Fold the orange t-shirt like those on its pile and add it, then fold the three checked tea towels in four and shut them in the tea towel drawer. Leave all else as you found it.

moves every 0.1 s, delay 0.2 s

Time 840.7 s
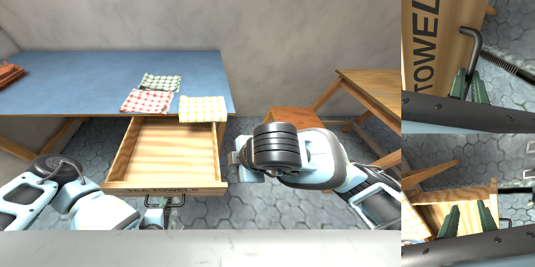C551 R528600298492595531501531405034e599585277 L466639278500569572501572431012e405583281 E500552

L500500500497501501500e493501496
L500500499495501501500e490500495
L500500498492500500500
L500500497488500500500
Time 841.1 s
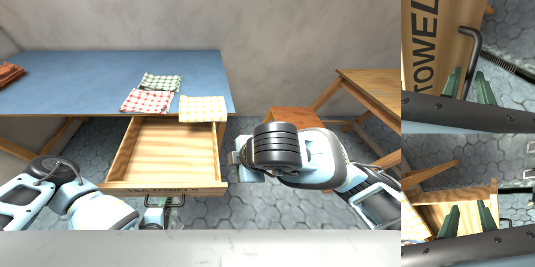C552 R528600298492595531501531405034e599585277 L466639278500571570500570429028e403583280 E500552

L500498497485500500500
L500497497484500500500
L500495496484500500500
L500492497484500500500
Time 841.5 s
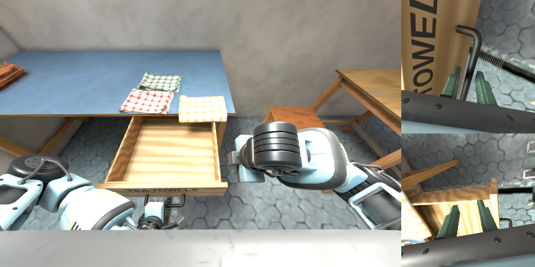C552 R528600298492595531501531405034e599585277 L466639276500583556500556417028e399580280 E500552

L500490497484500500500
L500486497484500500500
L500481497484500500500
L500476498484500500500
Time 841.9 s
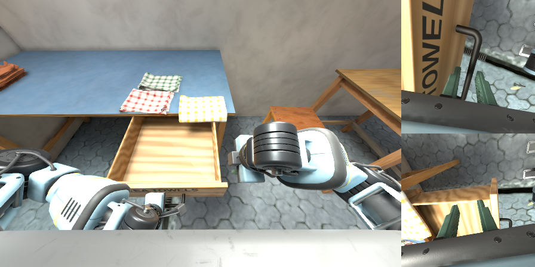C552 R528600298492595531501531405034e599585277 L466635275500594535500535406028e394574281 E500552

R500500501500500500503 L501473499484500500500
R500501506502500500500 L503469500484500500500e498474508
R500501512504500500505 L505465501484500500503e501473509
R500502518506500500500 L506466504486500500500
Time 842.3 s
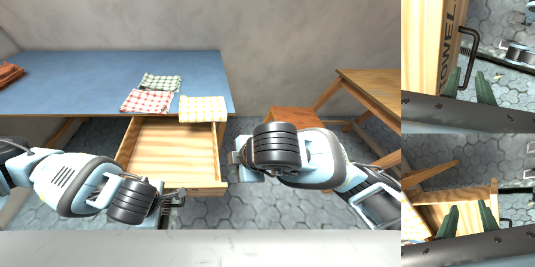C552 R528600298492595531501531405037e599585277 L466624274500599512500512401028e391565283 E500552

R500503523507500500505 L506470509489500500504
R499503525508500500500 L507477524496500501500
R499503525508501500505 L507483539503500501505
R500503525508501500500 L507490544509500500500
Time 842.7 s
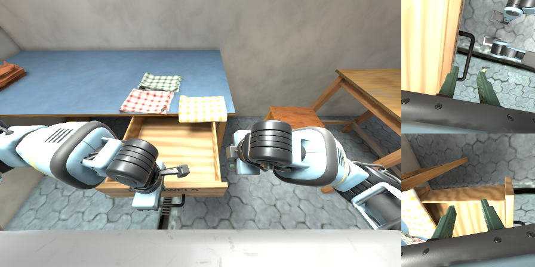C552 R528601306493592539501539408047e600584277 L469610277500600494499494400035e392555286 E500552

R500503525508500500505 L506495542512500500506
R500502525508500500500 L505498538515500500500e505493504
R500502525508500500505 L504499535516500500506e503494503
R499502525508500500500 L504498533516500500500e504496503
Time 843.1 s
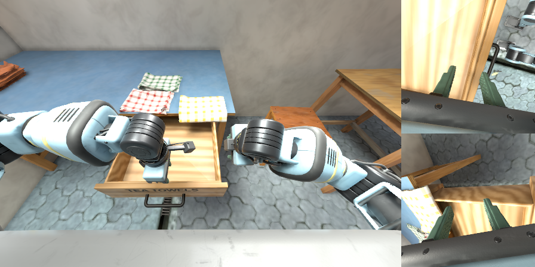C552 R527602317493587550501550413057e601584277 L472606295500600508499508400046e395551289 E500552

R499503525508500500505 L504498532516500500506e504498503
R499502525509500501500 L504498533517500500500e505499503
R500502524509500501504 L504499533517500500506e503502502
R500502524508500500500 L505498534516500499500e504501502
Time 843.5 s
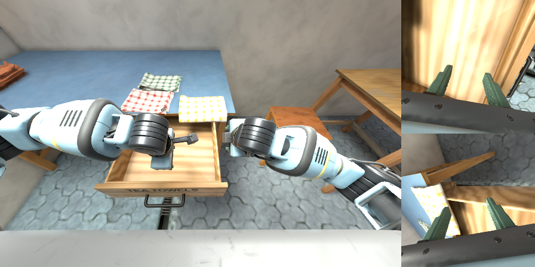C552 R527603328493580559501560420067e601583277 L473606310500595531499531405058e397549290 E500552

R500502525508501500505 L505499536516501499507
R499502525508501500500 L506499538516501499500
R499502524508500500505e498499502 L507499539516501498507
R499502524508500500500e499497502 L507499540516502498500
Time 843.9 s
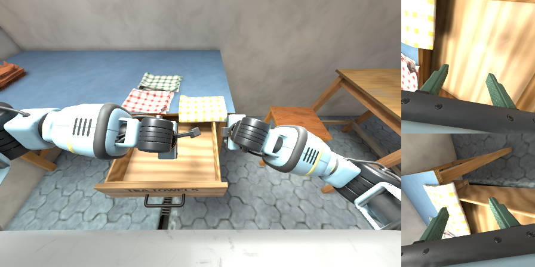C552 R527604339493572569500569428076e601583277 L475605325501585553499553415071e399549291 E500552

R500502525508500500505e501491505 L507500541516502498507
R499502524508500500500e505475513 L508500542516502498500
R500502523508500500500e506460520 L508501541515502498503
R500500519506500500500e504465517 L506500533513502498500
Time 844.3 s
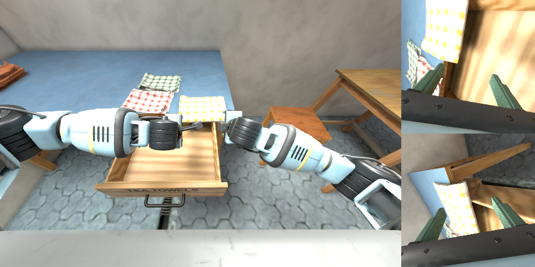C552 R527605349493564577500577436086e600582278 L479605343504570571499571430085e401552292 E500552

R501500513e501479510 L504500523509501499500
R500500506e500490504 L502500511
R500499502500500500503 L501500503
hold
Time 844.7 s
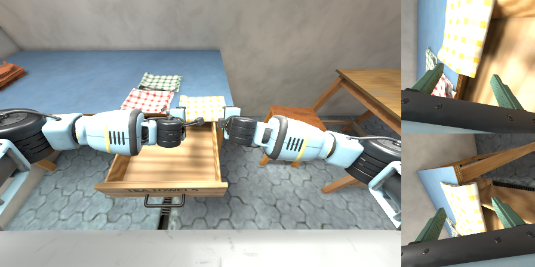C552 R527605356494558581500581442086e602569285 L481605355507558581499582442088e404555293 E500552

L500501500
L500500500501500500500
hold
hold
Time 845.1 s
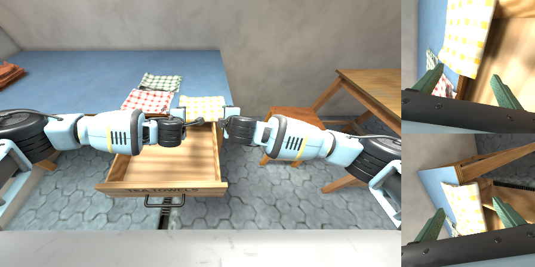C552 R527605357494558581500581442089e602568285 L481605356507558581499582442088e405555293 E500552

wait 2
R500502503500500501500 L500502503
R500505506 L500504506499500499500
R500507510500499501500 L501506509
R499508512 L500507511499500500500
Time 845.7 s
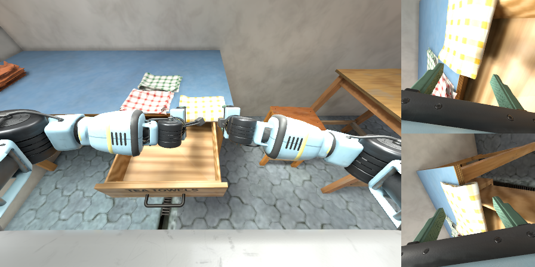C552 R527605357493558581500581442089e602568285 L481606356507557582499582443088e405556293 E500552

R499508513500499501500 L501507512
R499507513499499502500e496509498 L500507512499500500500
R500507514e496510498 L500508513
R500508515500499501500e494511498 L500508514
